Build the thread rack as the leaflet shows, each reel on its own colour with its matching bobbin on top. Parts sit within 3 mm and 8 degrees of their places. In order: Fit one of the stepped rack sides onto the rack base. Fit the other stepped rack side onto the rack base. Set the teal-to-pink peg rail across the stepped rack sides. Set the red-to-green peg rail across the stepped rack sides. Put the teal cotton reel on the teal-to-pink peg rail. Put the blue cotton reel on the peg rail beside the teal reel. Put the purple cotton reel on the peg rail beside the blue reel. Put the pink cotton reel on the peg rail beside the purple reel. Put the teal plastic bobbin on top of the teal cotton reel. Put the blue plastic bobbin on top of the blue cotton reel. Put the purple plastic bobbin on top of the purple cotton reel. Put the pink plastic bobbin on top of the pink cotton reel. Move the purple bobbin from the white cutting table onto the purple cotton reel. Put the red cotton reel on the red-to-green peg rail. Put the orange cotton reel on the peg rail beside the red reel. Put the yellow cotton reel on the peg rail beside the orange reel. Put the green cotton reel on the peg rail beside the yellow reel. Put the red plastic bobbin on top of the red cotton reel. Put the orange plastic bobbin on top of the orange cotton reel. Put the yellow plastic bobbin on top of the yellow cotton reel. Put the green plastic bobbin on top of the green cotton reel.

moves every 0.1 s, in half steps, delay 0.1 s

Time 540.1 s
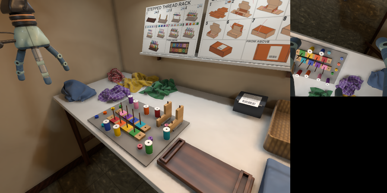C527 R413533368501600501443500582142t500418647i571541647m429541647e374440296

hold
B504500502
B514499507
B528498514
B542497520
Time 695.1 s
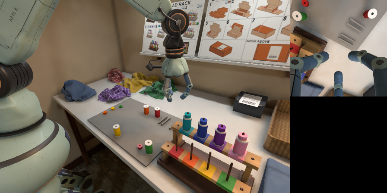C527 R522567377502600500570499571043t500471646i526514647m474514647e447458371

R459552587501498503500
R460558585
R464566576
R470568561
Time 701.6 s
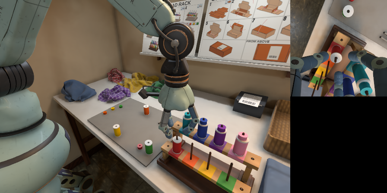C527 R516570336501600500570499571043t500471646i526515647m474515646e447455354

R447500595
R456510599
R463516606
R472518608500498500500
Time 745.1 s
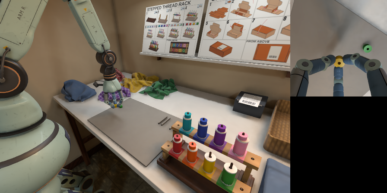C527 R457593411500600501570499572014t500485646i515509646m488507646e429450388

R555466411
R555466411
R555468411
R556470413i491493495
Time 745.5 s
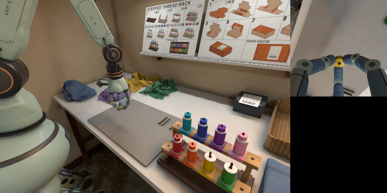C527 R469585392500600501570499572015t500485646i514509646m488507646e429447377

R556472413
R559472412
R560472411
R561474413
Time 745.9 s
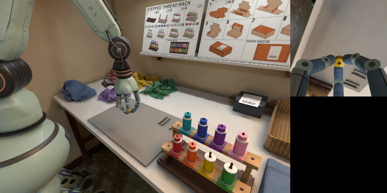C527 R481579373500600501570499572015t500485646i515509646m488507646e431446368

R562476416
R564476415498500499500
R564478415
R566480416
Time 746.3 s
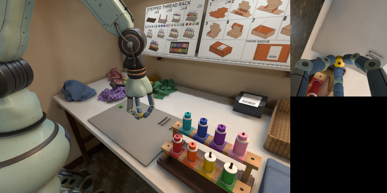C527 R495573354501600501570499572015t500485646i515509646m488507646e437448361

R568484421
R570486422
R574490422499500497500
R578494423
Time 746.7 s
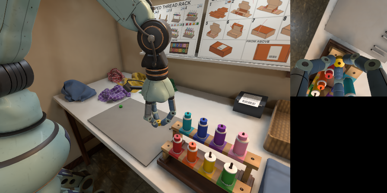C527 R510570337501600500570499572015t500485646i515509646m488507646e446454353

R581498427
R583502427
R578504434
R568506441
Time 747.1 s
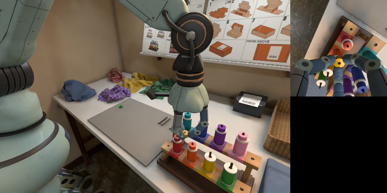C527 R528569321501600500570499572015t500485646i515509646m488507646e457466344

R547512459
R528516477
hold
R503502499
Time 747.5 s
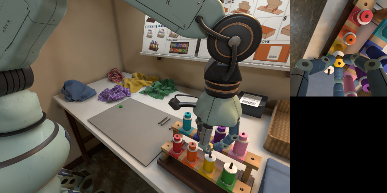C527 R536572314501600500570499572015t500485646i515509646m488507646e462472340

hold
hold
R503504499
R503508499499500502500
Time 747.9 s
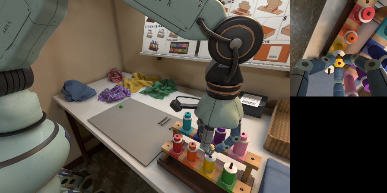C527 R537572314502600500570499572015t500485646i515509646m488507646e462473340

R502512501
R502512501
R500512500
R500514500
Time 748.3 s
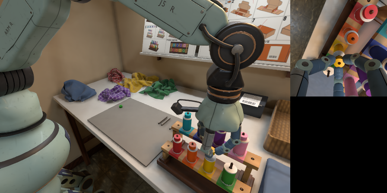C527 R537575314501600500570500572015t500485646i515509646m488507646e463475340

R500516500
R500514500
R500510500
R500508500i490492494m509496495
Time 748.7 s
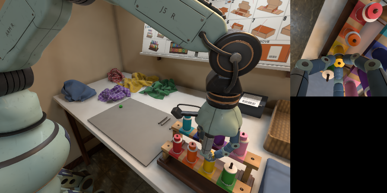C527 R537578314501600500570500572015t500485646i515509646m488507646e464476340

hold
hold
Rt500506497i493495496m507497497
R500500500500502500500t500502499i497498499m502499499
R499498502t500499500i501501500m499500500
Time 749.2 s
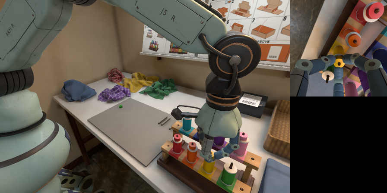C527 R537578314501600500570500572015t500485646i515508646m488507646e464476340

R498496504t500497500i503502500m497501500
R496484505t500495500i504502500m496502500
R491472509t500490500i508505500m490506500
R473472525t500492500i505503500m491506500
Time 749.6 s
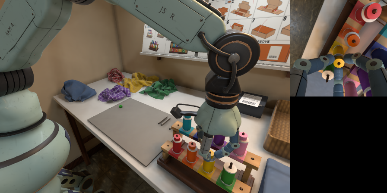C527 R536576314501600500570500571023t500481646i518510646m484508646e463473341

R455480546t500495500m494504500
R437486564m498502500
R427488575
R424490578
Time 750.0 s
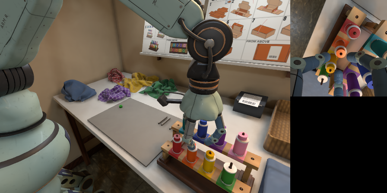C527 R526572325501600499570500571036t500474646i522513646m477513646e454462349

R425492580
R428498582
R431504585
R437508586
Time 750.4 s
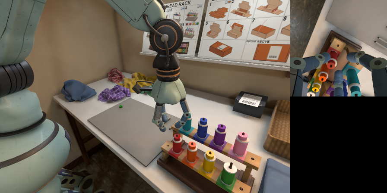C527 R510571342501600499570499571036t500474646i522513646m477513646e443452358

R438510590
R440512591
R441514592
R444516591
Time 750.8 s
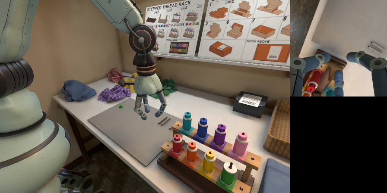C527 R496573362501600499570500571036t500474646i522513646m477513646e435448366

R447518590
R448520591
R450522592
R449522594
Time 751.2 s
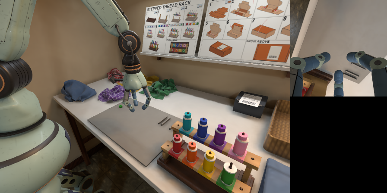C527 R484578381501600499570499571036t500474646i522513646m477513646e431447374

R450524596502498501500
R452524593
R452526593
R452528593
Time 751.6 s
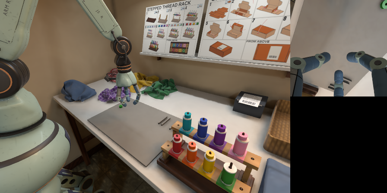C527 R473583402501600500570500572036t500474646i522513646m477513646e429449383

R452530593
R452534593
R456538590
R460544579
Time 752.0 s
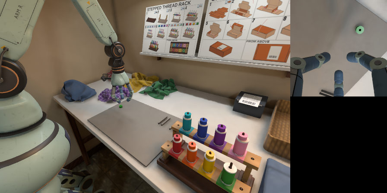C527 R464589419501600500570499572036t500474646i522513646m477513646e429452391

R466548566
R479548541
R492542518
R499524502
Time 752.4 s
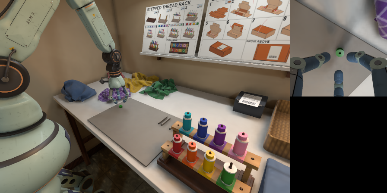C527 R456600434501600500570499572036t500474646i522513646m477513646e431461404

hold
hold
R500500500
R500502500t500505500i496498500m504498500
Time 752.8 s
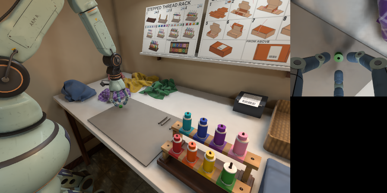C527 R456602434501600501570499572036t500474646i522513646m477513646e431461404

R500512500
R500522500m504498500
R502522501t500505500i496498500m504497500
R502516501i496498500m504497500
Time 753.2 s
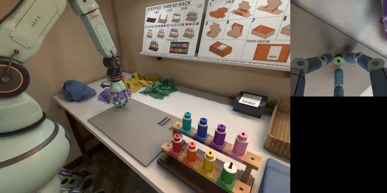C527 R456605434501600501570499572026t500479646i518511646m481511646e433464406

R500508500t500505500i496498500m504497500
R498504499t500505500i496497500m504498500
Rt500505500i496497500m504498500
R501498498t500501500i498499500m502499500
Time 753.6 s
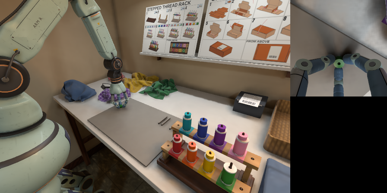C527 R456607434501600501570499572017t500485647i515509647m485509647e433465407

R502482496t500502499i496498498m504497498
R505468489t500506497i492495495m508495495
R517460468t500509495i489494493m511493493
R532458444i490494494m511494494
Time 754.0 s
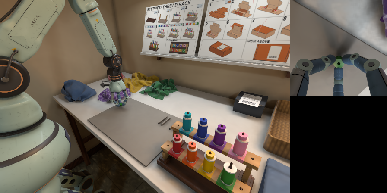C527 R458601430501600501570499572015t500485646i514508646m486507646e432460402

R542460427t500508496i490495495m510495495
R546464417
R549466410
R549466410
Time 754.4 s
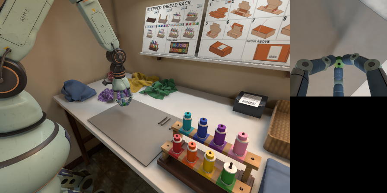C527 R468593413501600501570499572015t500486646i514508646m486508646e433454390

R549468410
R548470412
R551470411
R551470411
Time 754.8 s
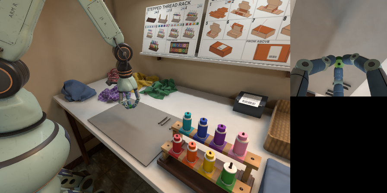C527 R479586394501600501570499572015t500486646i514508646m486508646e434450379

R549474410
R551474411
R553474412
R553474410
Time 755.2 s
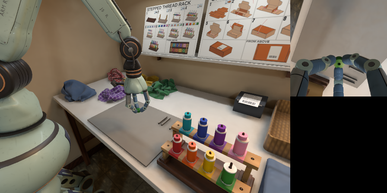C527 R490580374501600501570499572015t500486646i514508646m486508646e436449370

R553476410
R554476413
R556478413
R559480412
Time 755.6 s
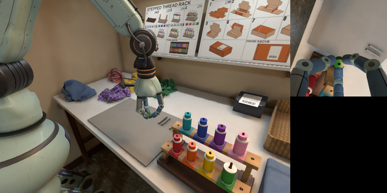C527 R502574355501600501570499572015t500486646i514508646m486508646e441451362

R559482412
R560484415499500497500
R564486415
R566488416
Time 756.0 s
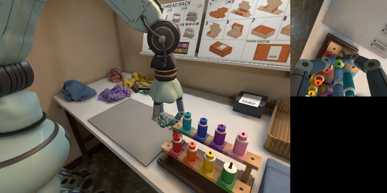C527 R516571336501600501570499572015t500486646i514508646m486508646e448456353

R568492421
R572496423
R574500423
R573502425
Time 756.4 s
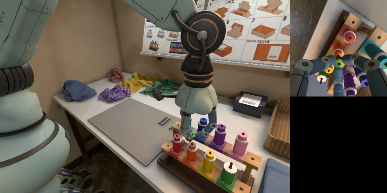C527 R531569319501600500570499572015t500486646i514508646m486508646e458467344

R571504429
R563506438
R544510456
R526514476
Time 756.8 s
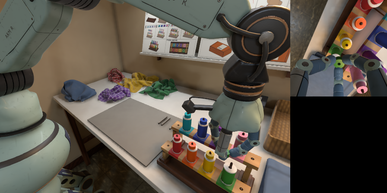C527 R544571306501600500570499572015t500486646i514508646m486508646e466481335

R510510491
R503504497
hold
hold
R499504502
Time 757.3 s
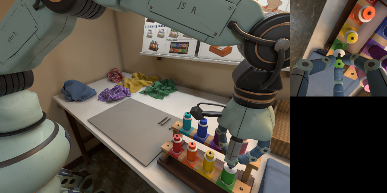C527 R546572305501600500570499572015t500486646i514508646m486508646e467483334

R499508502i489496495m510496495
R499510502
R500512500
R500514500
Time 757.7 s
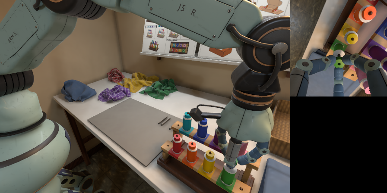C527 R545574305502600500570499572015t500486646i514508646m486508646e468484334

R500514500
R500514500
R500514500
R500512500
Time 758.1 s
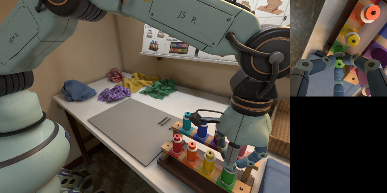C527 R545577305502600500570499572015t500486646i514509646m486508646e468485334

R500508500
hold
hold
Rt500505497i492496496m508496496
R500500500500502500500t500502499i497499499m503499499
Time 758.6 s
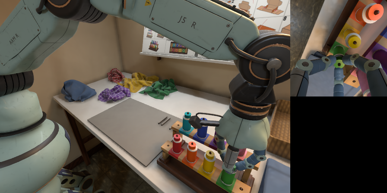C527 R545578305502600500570499572015t500486646i513509646m486508646e469485334

R502498501t500499500i501501500m499501500
R502494501t500497500i503502500m497502500
R502478501t500495500i504502500m496502500
R501456498t500482500i515508500m486508500
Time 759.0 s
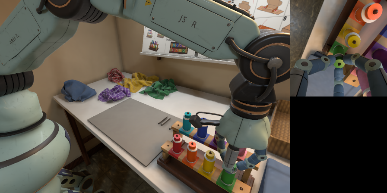C527 R546577305501600500570499571020t500484646i516510646m484509646e468485334

R499432497t500484500i512507500m488507500
R495414496t500489500m491505500
R486408487i504502500
R474414475
